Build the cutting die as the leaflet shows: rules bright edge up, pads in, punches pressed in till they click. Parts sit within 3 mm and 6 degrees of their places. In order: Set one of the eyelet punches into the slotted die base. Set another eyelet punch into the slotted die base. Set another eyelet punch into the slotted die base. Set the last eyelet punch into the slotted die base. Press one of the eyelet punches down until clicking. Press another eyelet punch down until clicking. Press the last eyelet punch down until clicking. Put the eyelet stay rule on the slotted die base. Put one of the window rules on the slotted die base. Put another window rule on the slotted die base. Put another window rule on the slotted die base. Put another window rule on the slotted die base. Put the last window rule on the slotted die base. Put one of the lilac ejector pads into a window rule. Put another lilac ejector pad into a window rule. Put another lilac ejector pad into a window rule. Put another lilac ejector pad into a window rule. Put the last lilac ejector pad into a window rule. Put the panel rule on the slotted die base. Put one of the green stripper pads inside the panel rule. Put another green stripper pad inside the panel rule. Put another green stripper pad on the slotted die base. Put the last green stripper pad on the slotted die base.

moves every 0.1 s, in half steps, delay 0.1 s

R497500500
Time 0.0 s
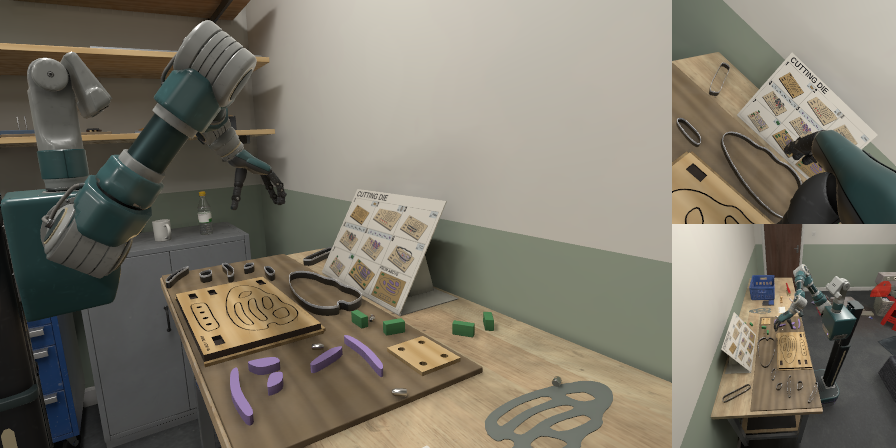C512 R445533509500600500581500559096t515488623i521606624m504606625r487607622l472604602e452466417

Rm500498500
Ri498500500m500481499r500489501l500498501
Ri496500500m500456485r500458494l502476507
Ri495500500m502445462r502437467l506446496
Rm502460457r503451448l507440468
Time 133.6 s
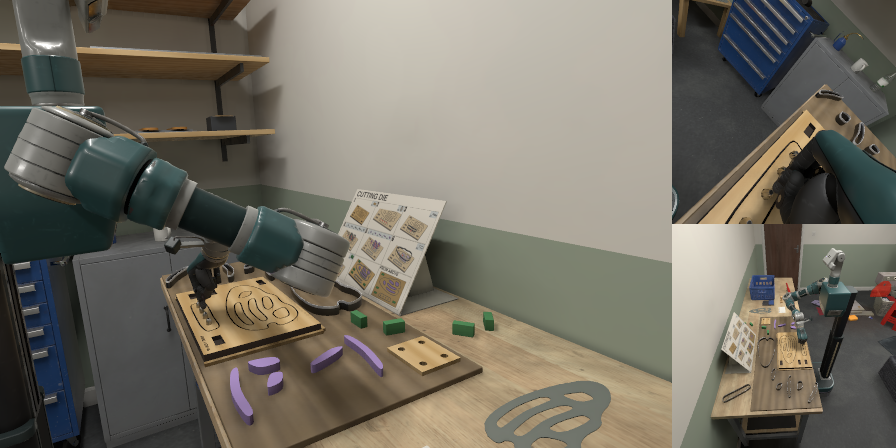C512 R416584476500600500432500573000t521544580i517548625m506543574r490540566l478539560e485539396

hold
R497506503
R497510500
R497510500
R497508500
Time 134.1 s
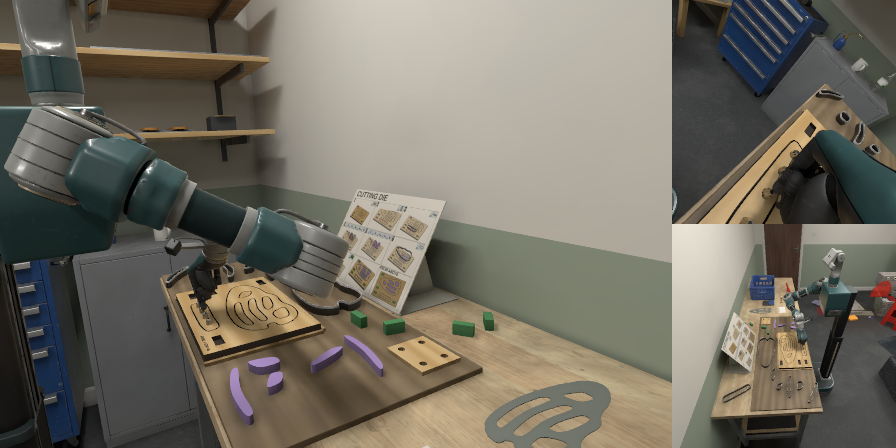C512 R416586476500600500432500573000t521544580i517548625m506543574r490540566l478539560e485540396

R497508500
R497508500
R497510500
R497512500
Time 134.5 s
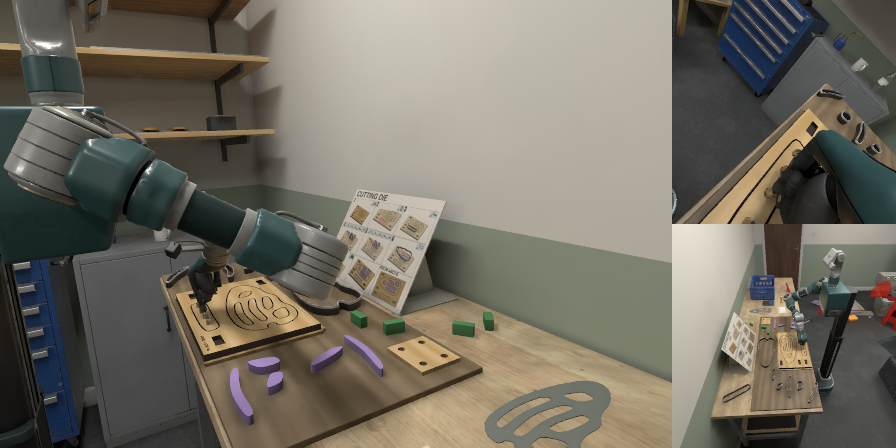C512 R415587476500600501432500573000t521544580i518547624m506543574r490540566l478539560e484540396

R499514499i499501500
R501516499
R501518499i499503501
R499500501500500500500i499501501
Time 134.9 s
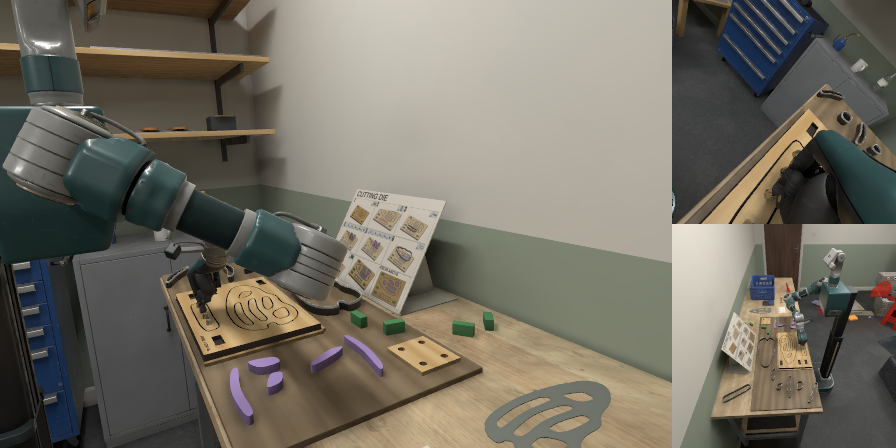C512 R415587477500600501432499573000t521544580i518545623m506543574r490540566l478539560e484540396

R500498497499500499500
Ri499504501
R497502500i499503501
hold
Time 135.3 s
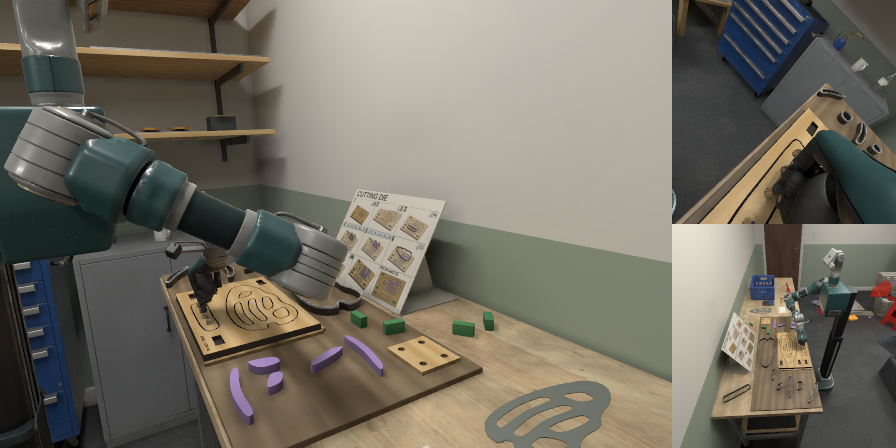C512 R415587477500600501432500573000t521544580i517546624m506543574r490540566l478539560e484540396

hold
R497500500i499503501
R499492499499500501500
R497484503
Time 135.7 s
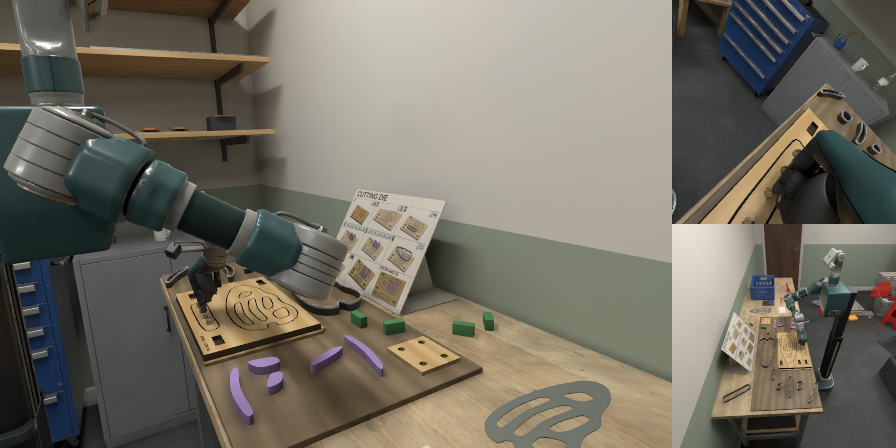C512 R415586476500600500432500573000t521544580i517549625m506543574r490540566l478539560e484540396

R488482519
R478486535i500499500
R475494543
R477502540i500499500
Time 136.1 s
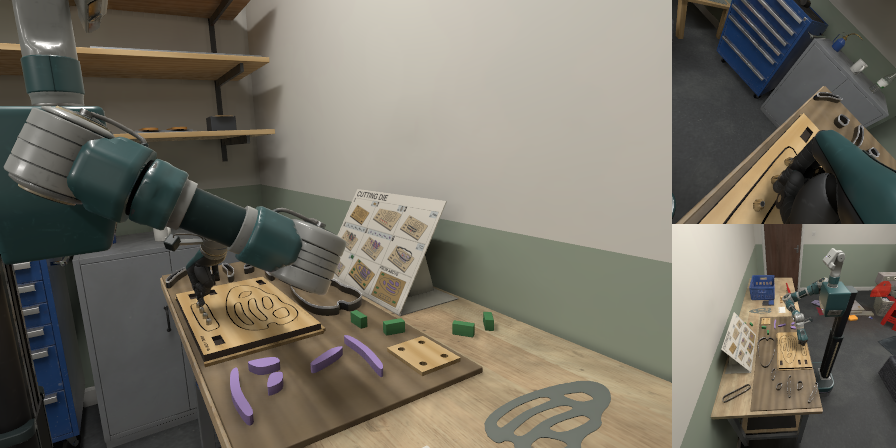C512 R413584481499600500432500573000t521544580i517549625m506543574r490540566l478539560e484539400

R485504525i500499500
hold
hold
hold
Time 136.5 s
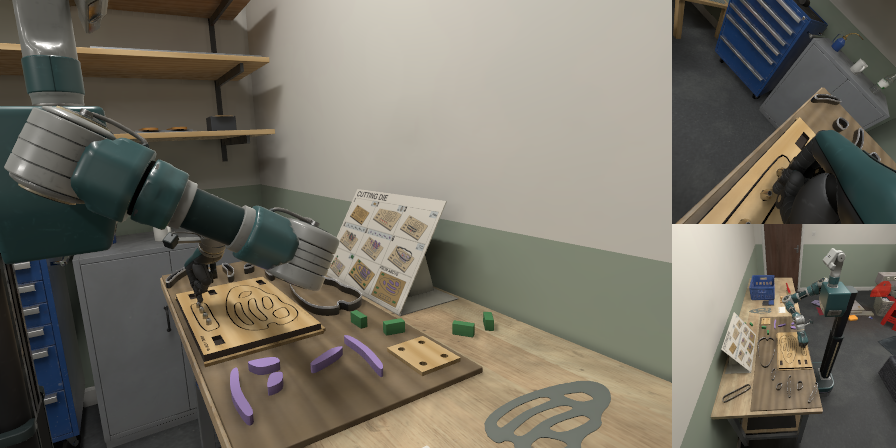C512 R411584485499600500432500573000t521544580i517548624m506543574r490540566l478539560e481540406

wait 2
R497502500
R499508499500500497500
R499512499
R497510500
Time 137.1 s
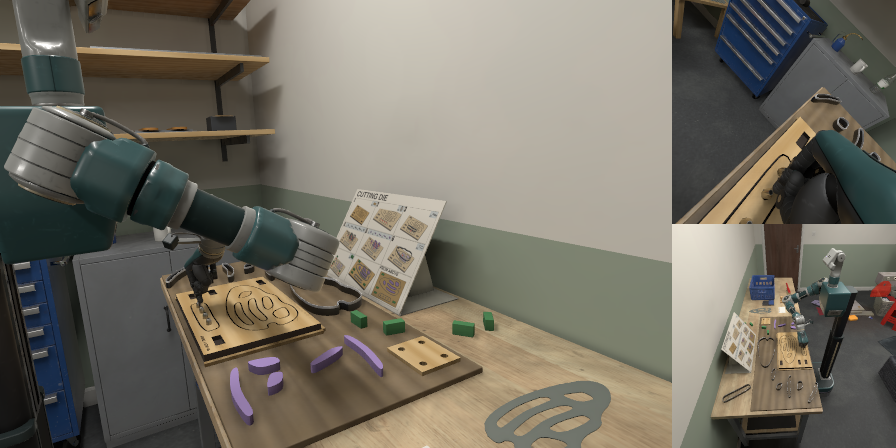C512 R411585485500600500432500573000t521544580i517548624m506543574r490540566l478539560e481541406

R499508501
R499508501
R497508500
R497508500
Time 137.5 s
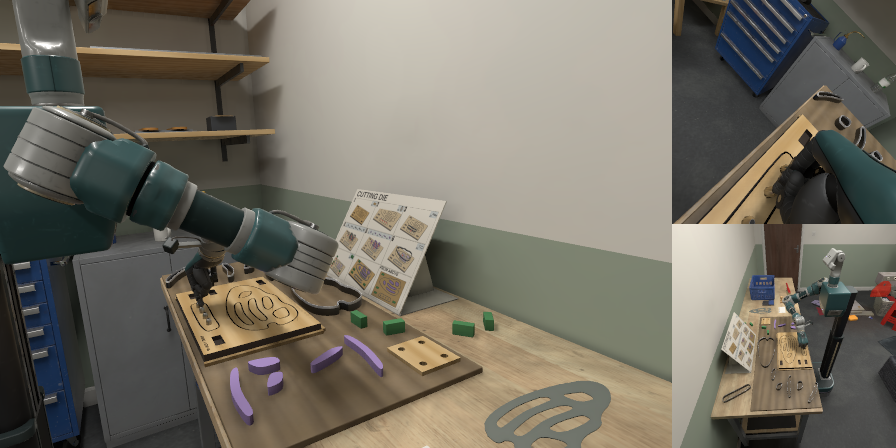C512 R411587485500600500432500573000t521544580i517547624m506543574r490540566l478539560e481541406

R499510499
R499514499
R499516499
R499518499
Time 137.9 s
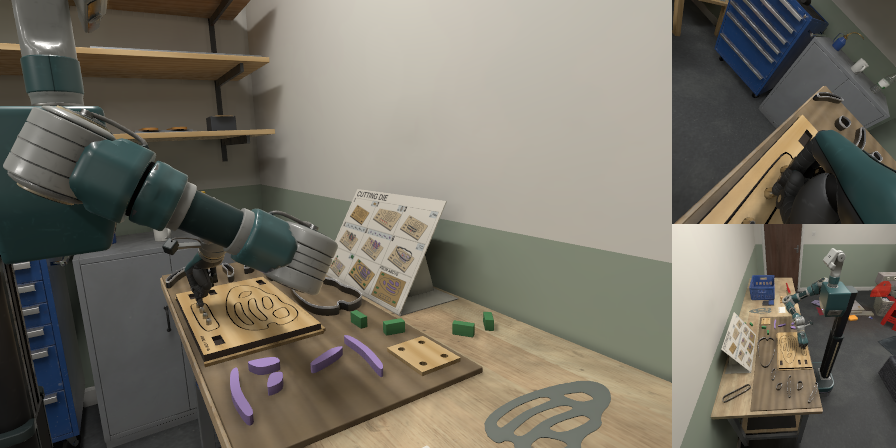C512 R411587486500600501432499573000t521544580i518545623m506543574r490540566l478539560e480541406

R500520497i499505502
R499500501500500500500
hold
Ri499506502
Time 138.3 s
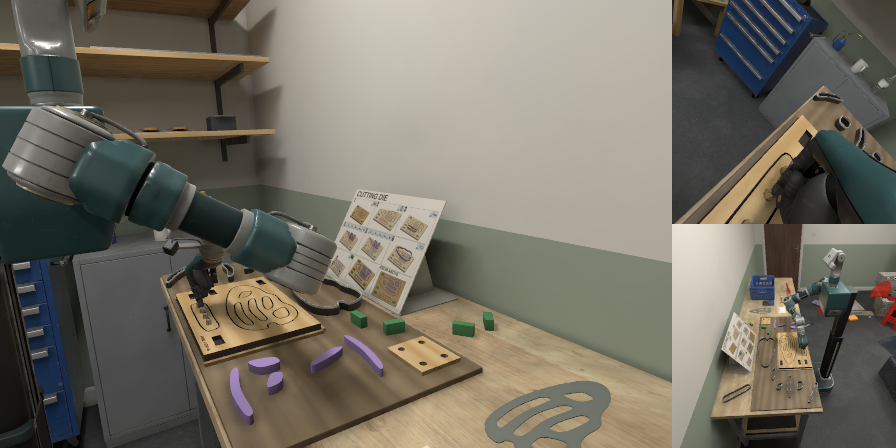C512 R411587486500600501432499573000t521544580i517547624m506543574r490540566l478539560e480542406

hold
hold
hold
R497490500i500499500
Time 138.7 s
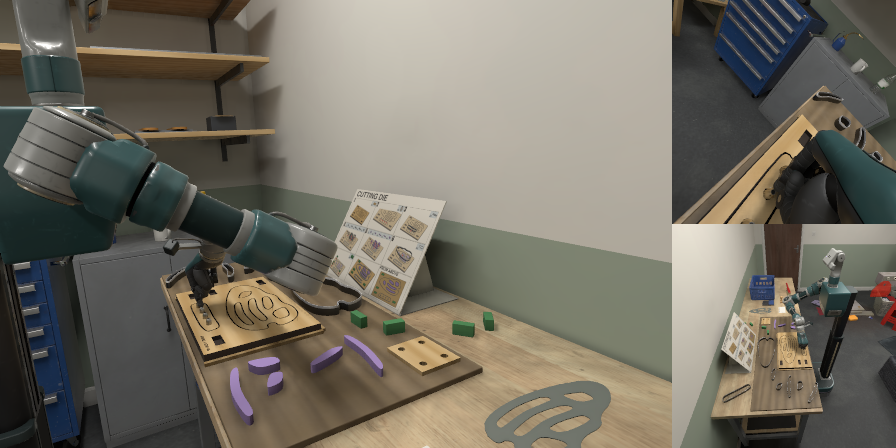C512 R411587486500600501432499573000t521544580i517551625m506543574r490540566l478539560e480542406

R496482501i500497499
R488482517
R479486533
R475494543i500499500
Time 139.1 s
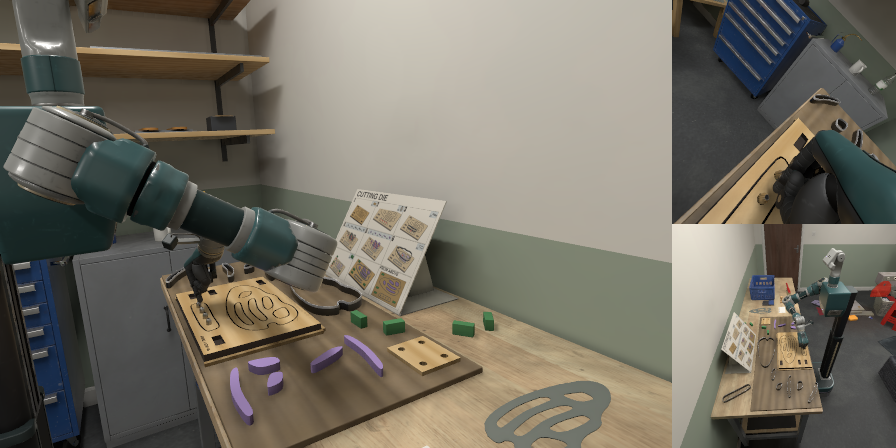C512 R409584489500600501432499573000t521544580i517548625m506543574r490540566l478539560e479541410

R476504542
R485506525
hold
hold
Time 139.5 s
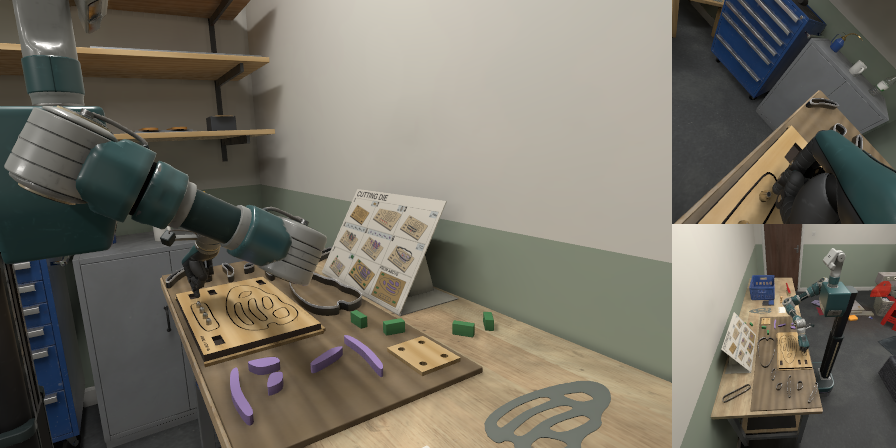C512 R406584495500600501432500573000t521544580i517547624m506543574r490540566l478539560e476541415

hold
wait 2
R497502500
R497506497499500499500
R499510496
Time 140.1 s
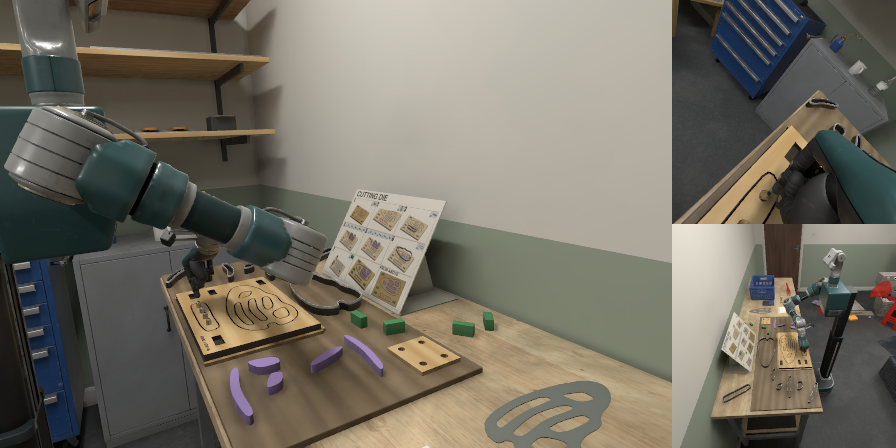C512 R406585495500600501432499573000t521544580i517547624m506543574r490540566l478539560e476541415

R499510496
R500508497
R499506499
R499506501
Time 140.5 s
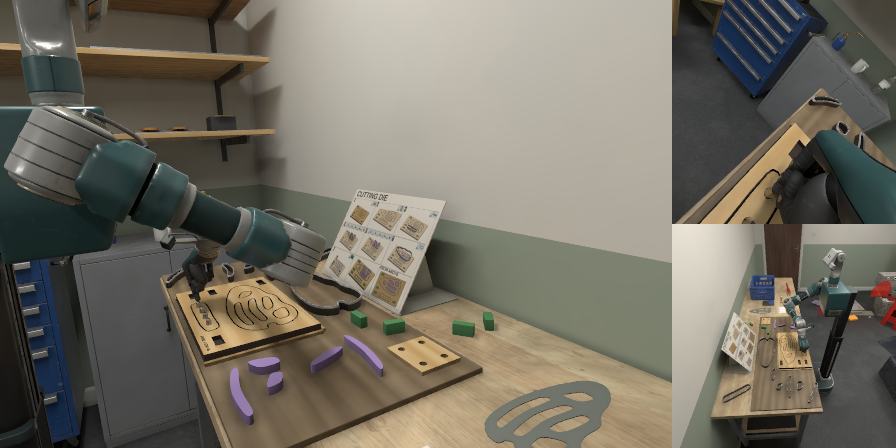C512 R406586494500600500432500573000t521544580i517547624m506543574r490540566l478539560e476542414

R499508501
R497510500i500502501
R499512499
R499514499i499504501
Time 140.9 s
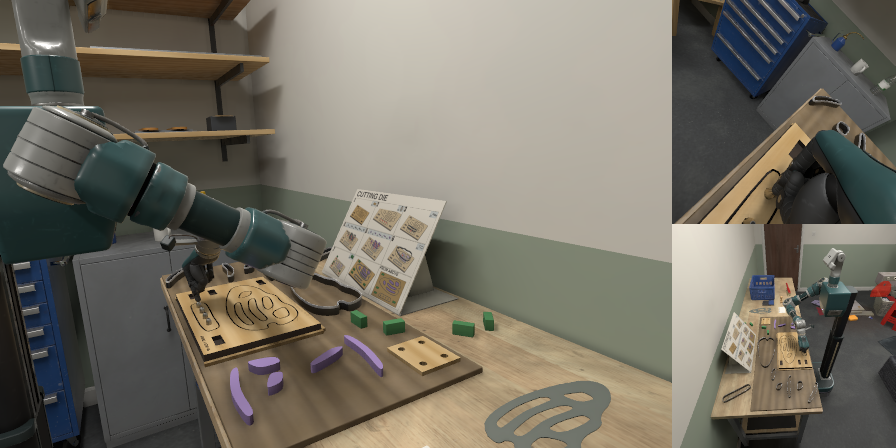C512 R406587494500600501432500573000t521544580i518545624m506543574r490540566l478539560e476542415

R500518497
R500520497i499506502
R497500500500500500500
R500498497499500499500
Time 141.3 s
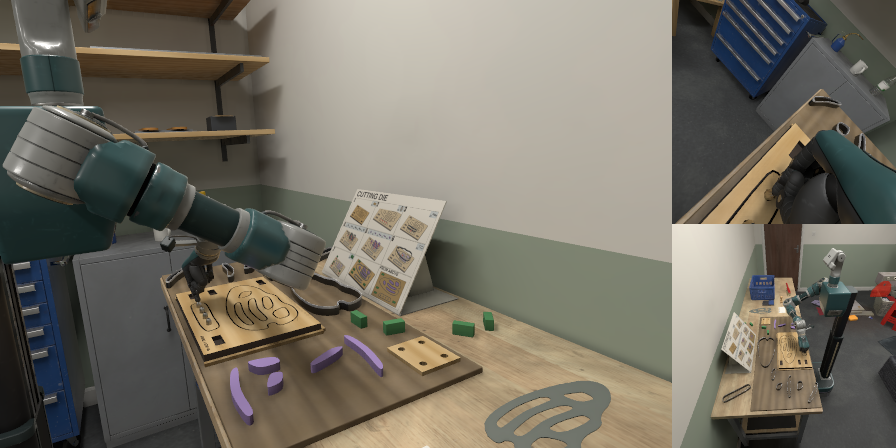C512 R406587495500600501432499573000t521544580i518545623m506543574r490540566l478539560e476542415

hold
Ri499503501
hold
Ri500501500
hold
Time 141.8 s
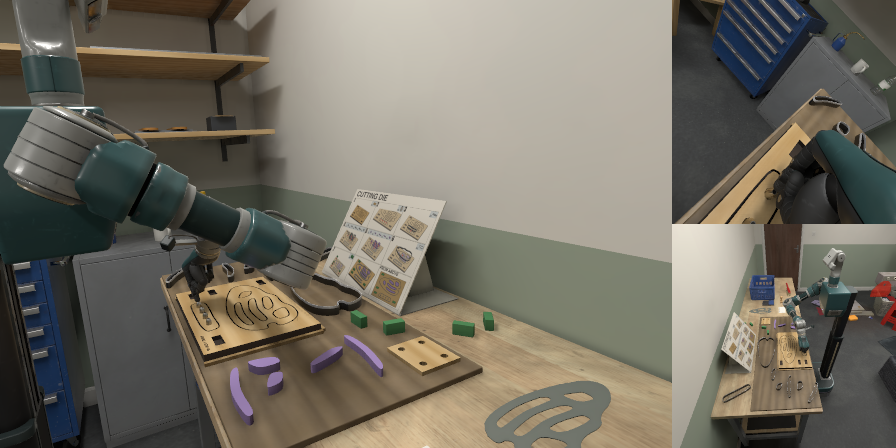C512 R406587494500600501432500573000t521544580i516552626m506543574r490540566l478539560e476542414

R499494499
R499486499i500499500
R499472499i501496499
R497462500499500501500
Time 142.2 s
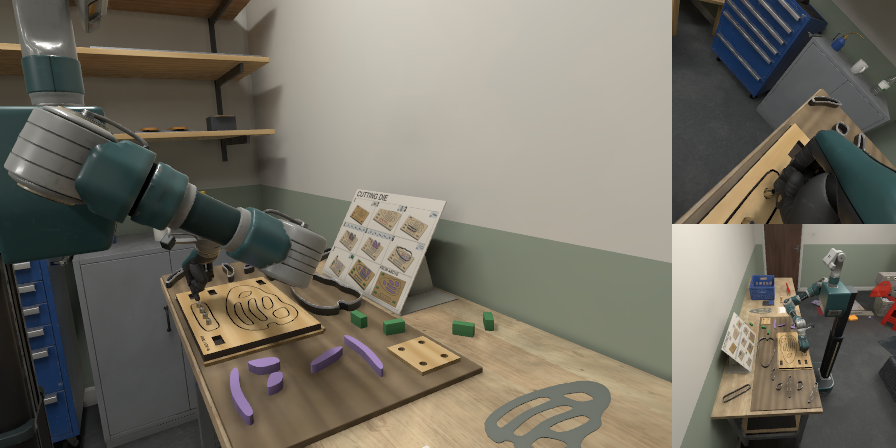C512 R406585494500600501432500573000t521544580i517552626m506543574r490540566l478539560e477541415

R497464500i500497499
R499476501
R497488500
hold
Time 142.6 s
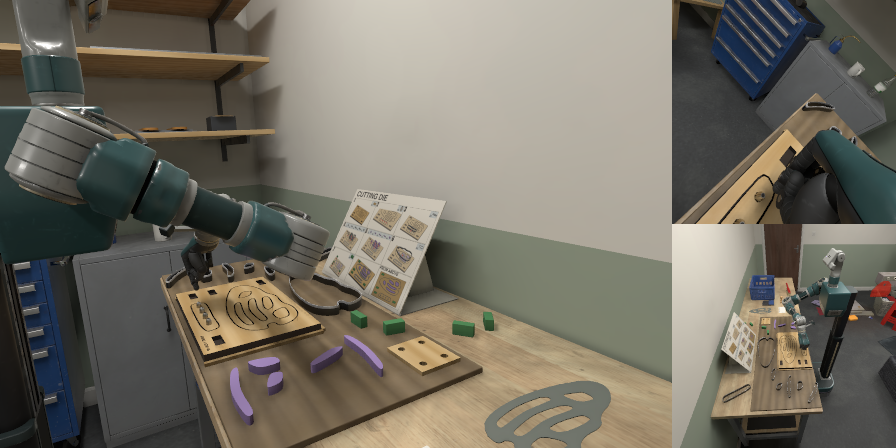C512 R406579494500600500432500573000t521544580i517548624m506543574r490540566l478539560e478538416

R497500500
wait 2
Rt500500504i500505502m500500502
Rt498496522i499521504m499502515
Rt496476540i501535504m499515536
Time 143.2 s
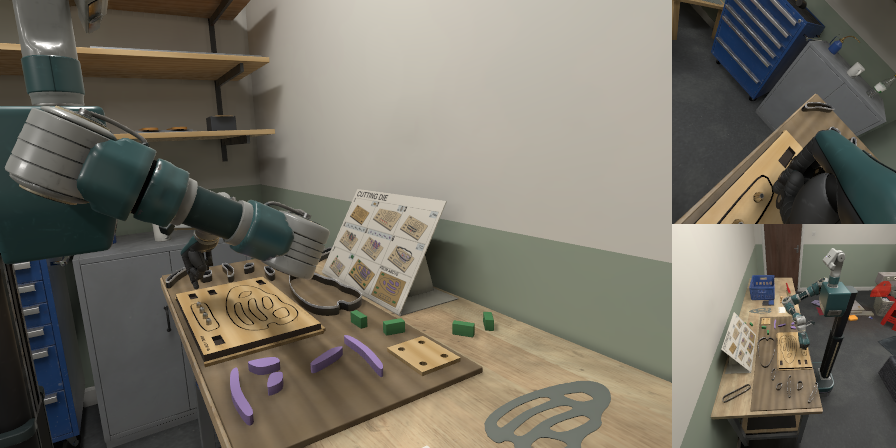C512 R406578494500600500432500573000t521544583i517551626m506543576r490540566l478539560e478538416

Rt495452537i503549499m500547546l501500499
Rt496450519i505538496m501558532
Rt498469503i505522496m501540512
Rt499486497i504510497m501522500
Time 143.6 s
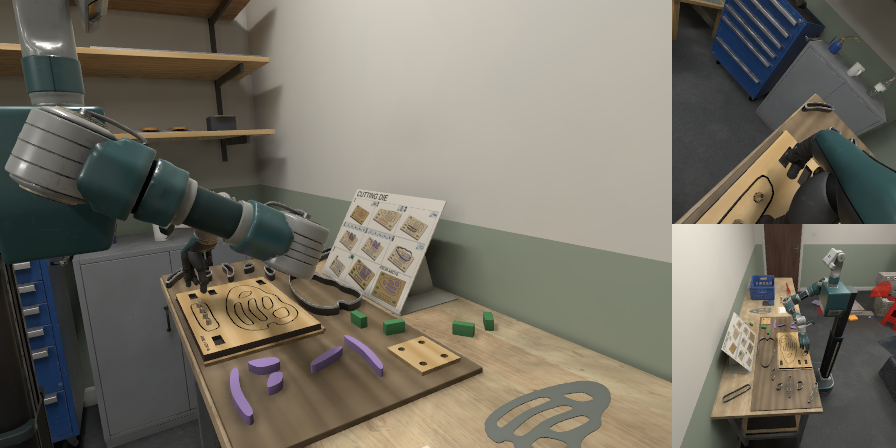C512 R406578494500600500432500573085t516496625i521598626m506594626r490540566l478539559e478538416

hold
Rt500497499m500505500
hold
hold
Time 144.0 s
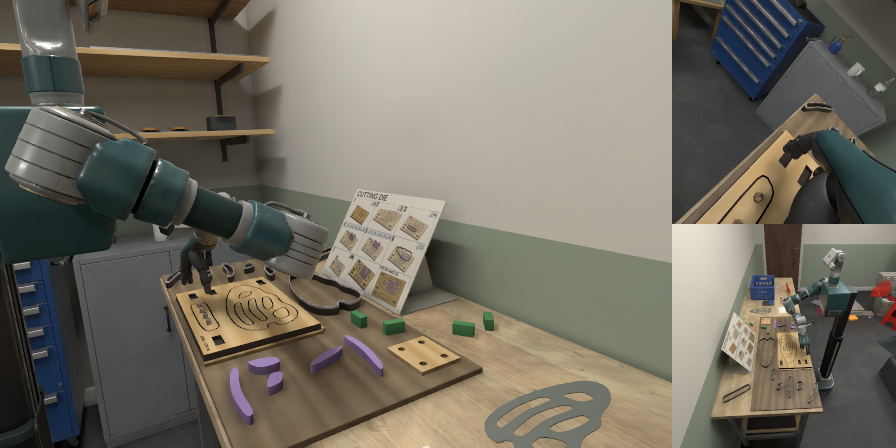C512 R406578494500600500432500573096t515488623i524606624m506607625r490540566l478539559e478538416

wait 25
B500503500
B500509500
B500515500
B500521500
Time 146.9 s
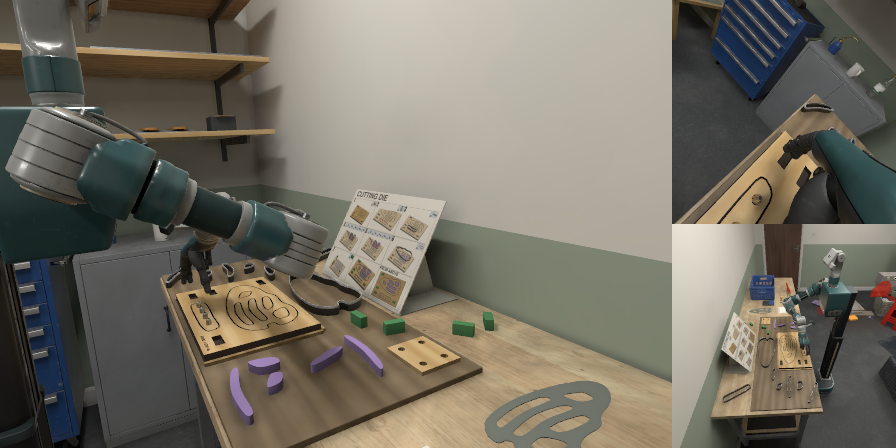C512 R405578496500600500432500573096t515488623i524606624m506607625r490540566l478539559e476538419

B500527500
B500532499
B499537499
B499542499
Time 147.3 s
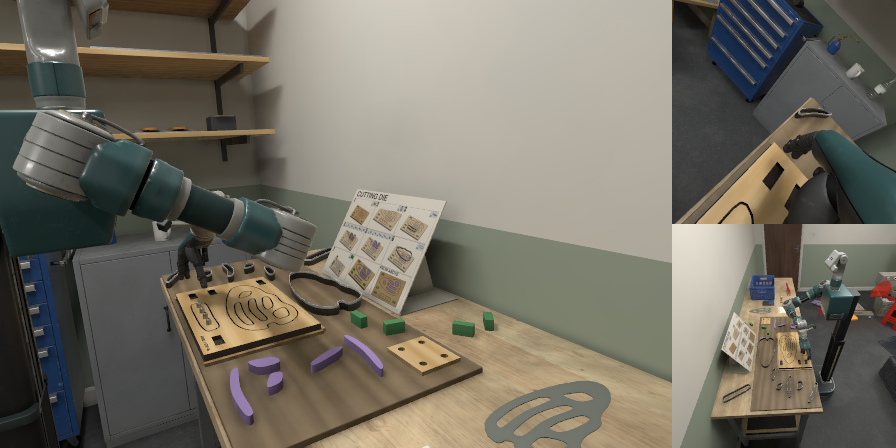C512 R399578506500600500432500573096t515488623i524606624m506607625r490540566l478539559e472538427

B500546500
B500550500
B500554500
B499558499
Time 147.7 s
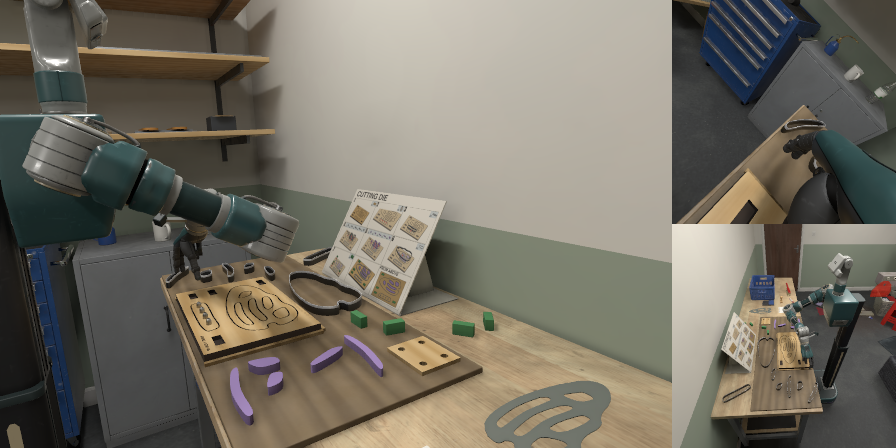C512 R388578527500600500432500573096t515488623i524606624m506607625r490540566l478539559e460538449

B500560499
B500563499
B500565499
B499567499
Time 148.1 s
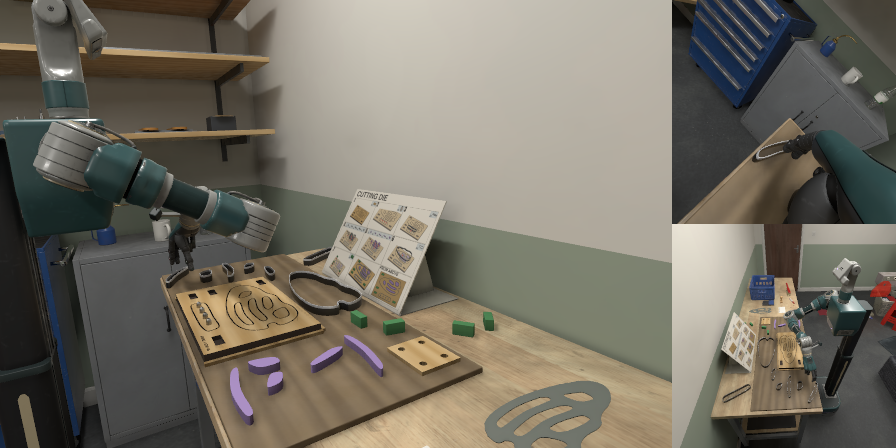C512 R376578550500600500432500573096t515488623i524606624m506607625r490540566l478539559e447538472

B499567499
B499568499
B500568499
B500567499
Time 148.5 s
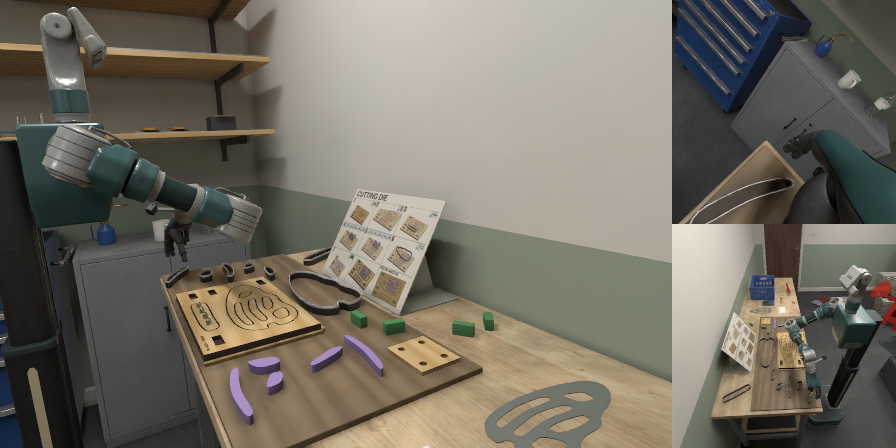C512 R362578575500600500432500574096t515488623i524606624m506607625r490540566l478539559e433538497

B500566499
B499564500
B499562500
B499560499
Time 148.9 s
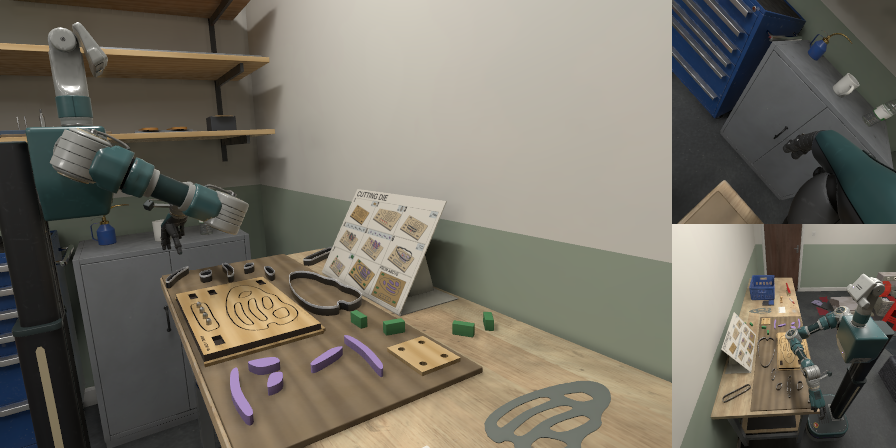C512 R349579600500600500432500574096t515488623i524606624m506607625r490540566l478539559e420538521

B500557499
B500553499
B500549499
B500545499
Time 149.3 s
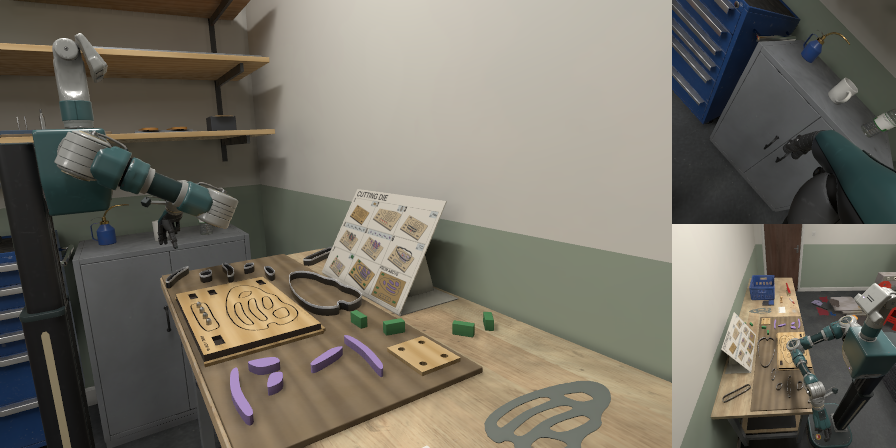C512 R339579620500600500433500574096t515488623i524606624m506607625r490540566l478539559e409538541

B500540500
B499535500
B499530500
B500525499
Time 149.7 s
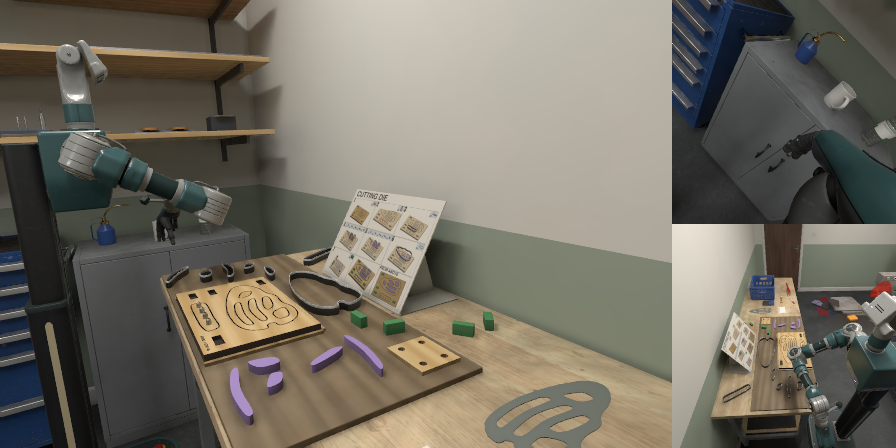C512 R331579634500600500433500574096t515488623i524606624m506607625r490540566l478539559e402538555

B500519500
B500513500
B500507500
hold
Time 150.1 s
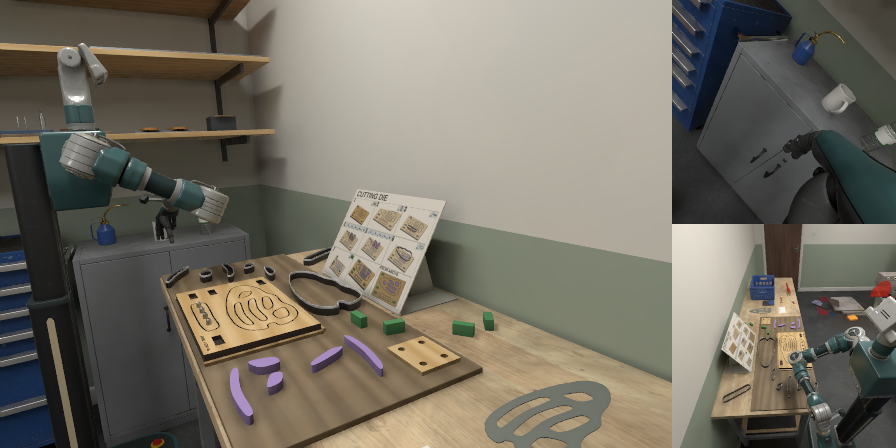C512 R328579640500600500433500574096t515488623i524606624m506607625r490540566l478539559e399538560

hold
hold
hold
hold
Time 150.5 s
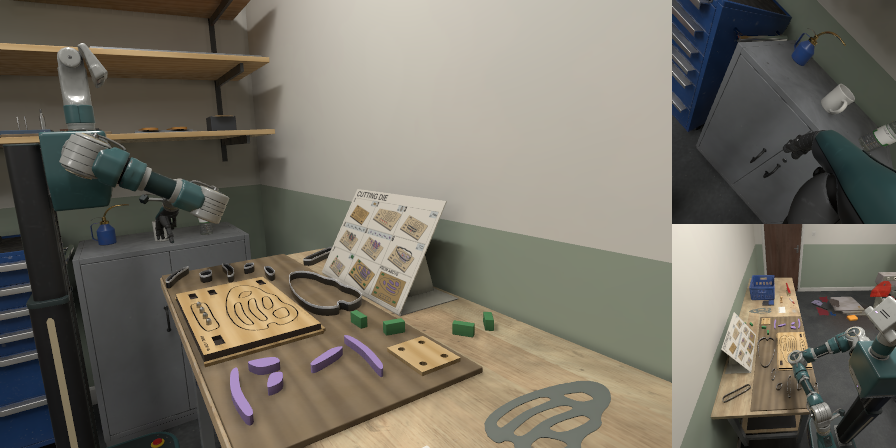C512 R329578639500600500433500574096t515488623i524606624m506607625r490540566l478539559e399538560

hold
hold
hold
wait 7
R524496497500514500500t500505501i500497501m500499500
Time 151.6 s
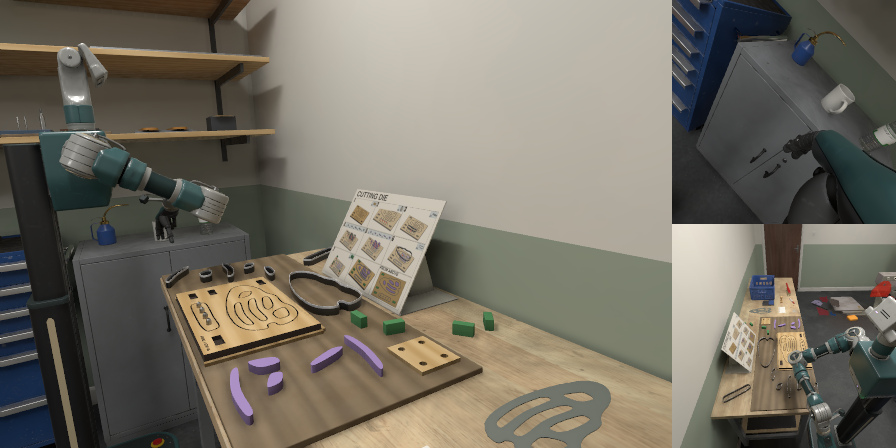C512 R329578639500600500433500574096t515488623i524606624m506607625r490540566l478539559e399538560

R553492492499530501500t500513502i500489501m500493500
R583492486498546504500t500517501i500484501m500488500
R600496483498556504500t500514500i500487500m500488500
R611500481498562504500t500512500i500489500m500488500
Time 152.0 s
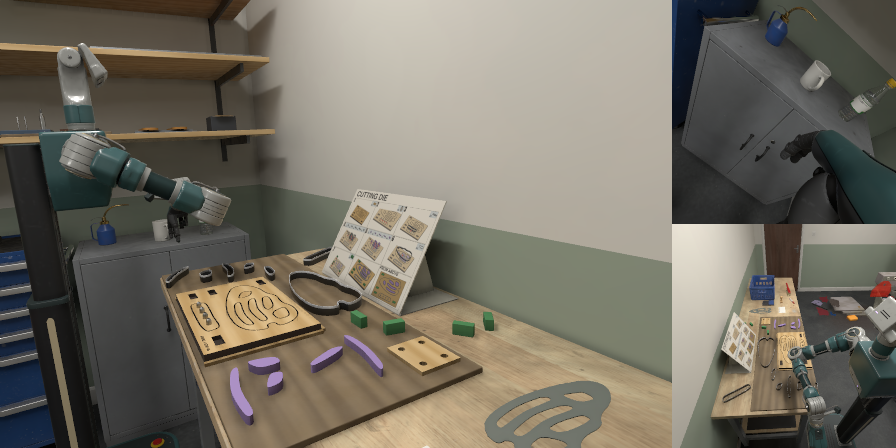C512 R342577637498600499453499588077t515502624i524592625m506597625r490540566l478539559e402539552

R614500481498564504500i500495500m500488500
R612500482498564504500t500505500i500495500m500489500
R612500482498564504500i500496500m500495500
R612500482500564503500t500503500i500499500m501500500
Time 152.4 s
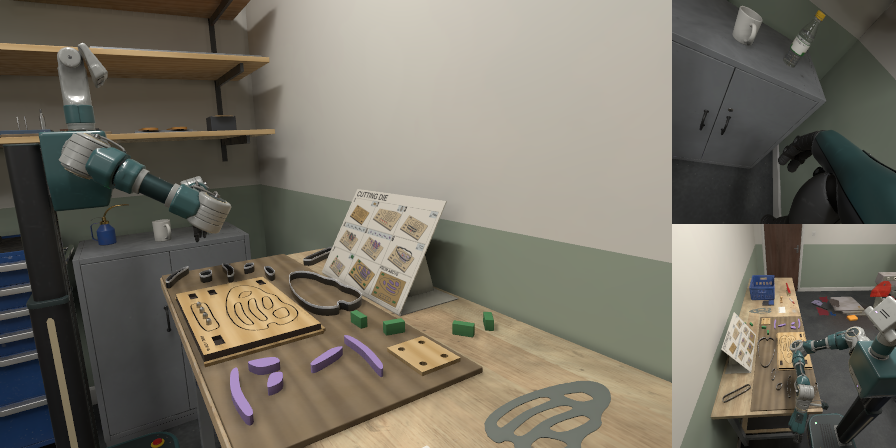C512 R369577633492600501504500600056t515512624i523583625m506582625r490540566l478539559e406541533

R612500482500564503500t500508500i500497500m500499500r500500499l501501499
R612500482501564501500t500502500i500499500m500498500r500499500l501500500
R612500482503564503500t500498500m500498500r500500501e502498470
R612498482503564503500r500500501l500500501
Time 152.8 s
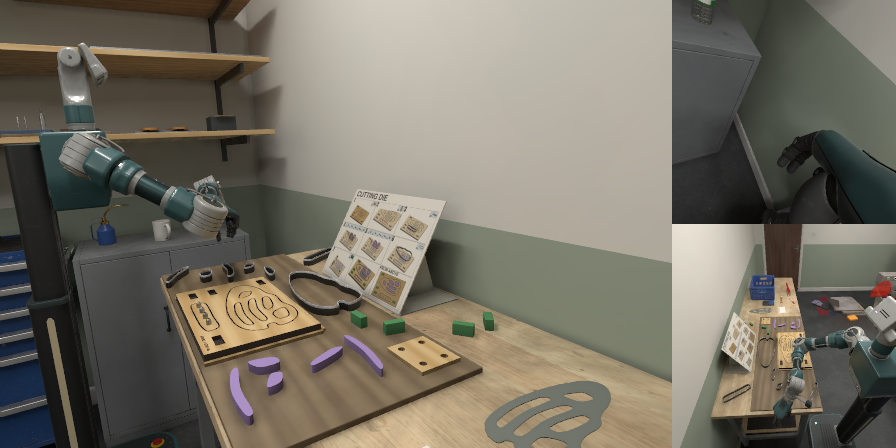C512 R394577630490599506550500587051t515515624i523581625m506581625r490540566l479539559e406542525

R612498482503564503500t500497500
R611500481504564502500
R611500481504564502500
R610498482504564502500
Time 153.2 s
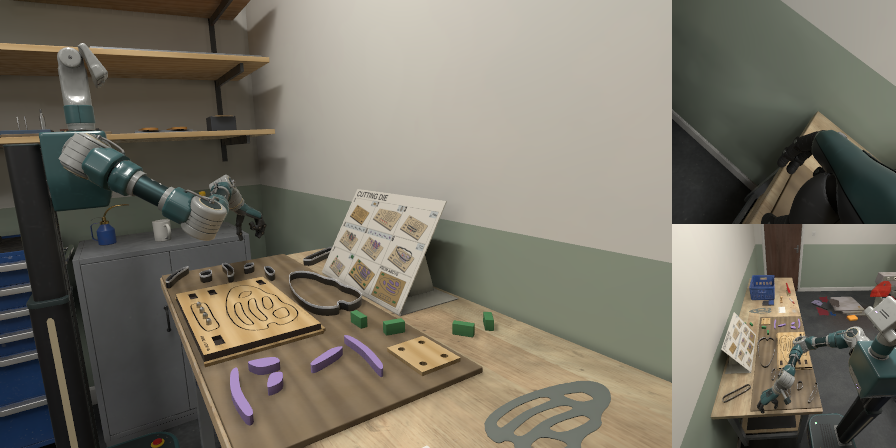C512 R419577626492599513584500554054t515513624i523581625m506581625r490540566l479539560e406543523

R608498484503564500500e502496520
R608498484504564499500e503492527
R611498484504564499500e503492535
R610498482504564499500e503492544
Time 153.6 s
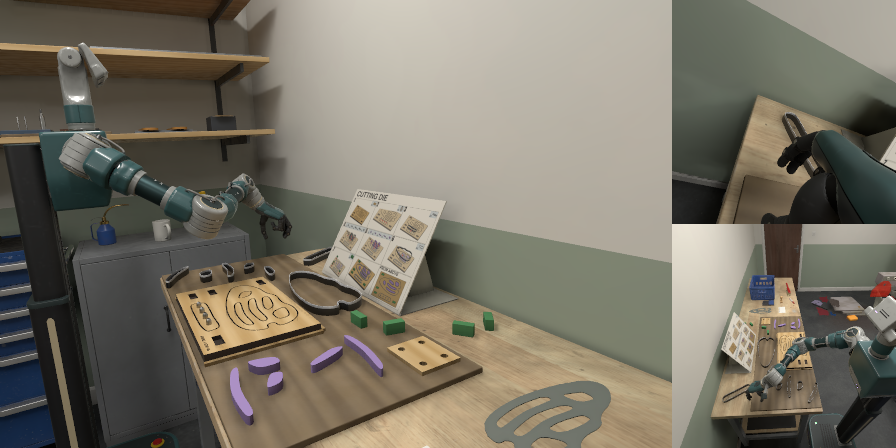C512 R444577622498598519600501510054t515513624i523581625m506581625r490540566l479539560e406541528

R608498484506564497500e503488552
R609498485504564496500e502480564
R605506486504562496500e500474574
R590528487504554496500
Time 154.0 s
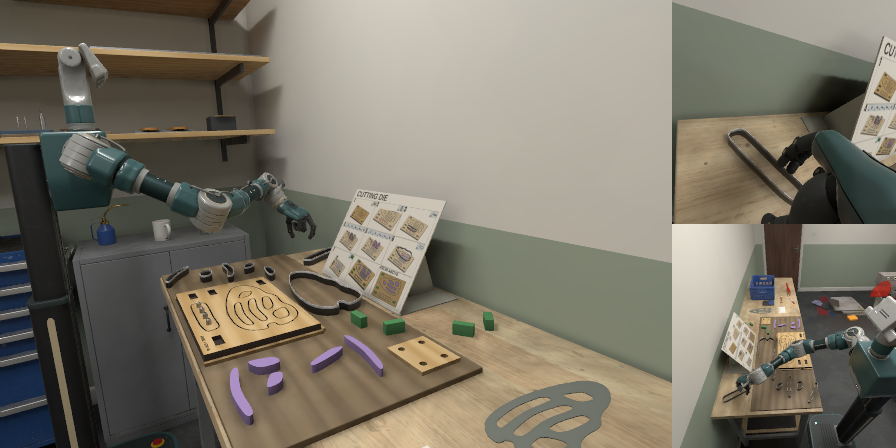C512 R465577619506598521595500469054t515513624i523581625m506581625r490540566l479539560e407539537

R568550491502542496500
R536558494500524497500
R508552500
R496532501
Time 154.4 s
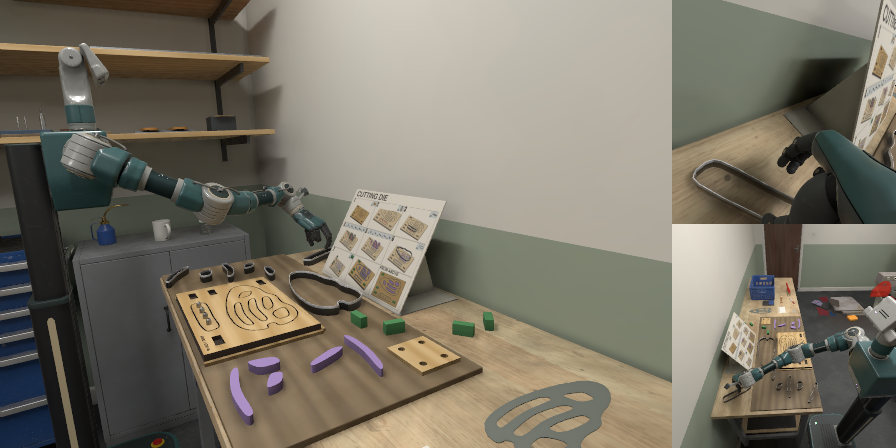C512 R479589617513597520584500445054t515513624i523581625m506581625r490540566l479539560e404537551

R494510503
hold
hold
R497498511
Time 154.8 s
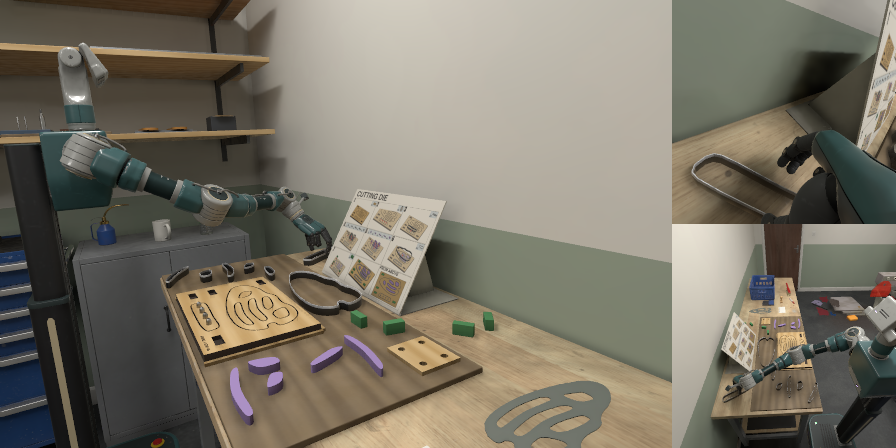C512 R478591617513597520584500446054t515513624i523581625m506581625r490540566l479539560e404538551

R498498518500498500500
R498500518
R497502511500498500500
R497510506
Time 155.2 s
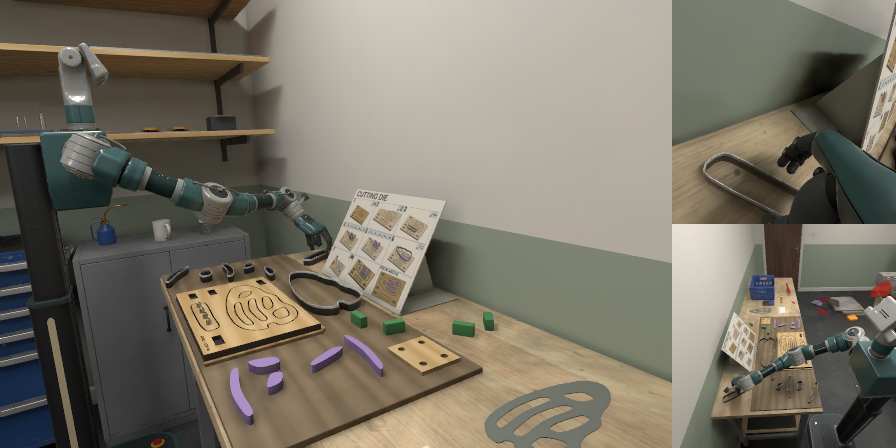C512 R478591621513597520585500447054t515513624i523581625m506581625r490540566l479539560e403536555

R496516501t500503500i500497500m500497500
R496520501t500505500i500495500m500495500
R497516500t500505500i500495500m500495500
R497508500t500504500i500495500m500495500
